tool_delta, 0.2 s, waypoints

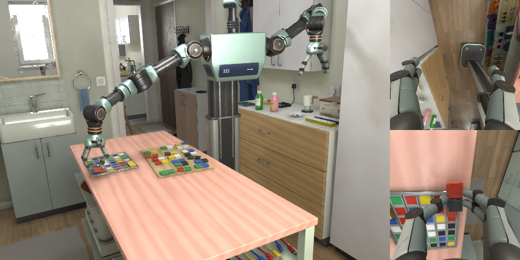R -458 511 1354, -8 100 -5, -85 -10 -52, 25, tips 0 -21 145, 12 21 147, -12 21 147. L 596 172 1687, 0 100 0, -95 0 -30, 126, tips 0 75 145, 12 -74 147, -12 -74 147. Base. Camera 564, -1 26 97, 100 4 0

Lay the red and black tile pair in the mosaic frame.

R496499498500500500485t500508498i500493498m500494498 L494499499500500500500 B462511448
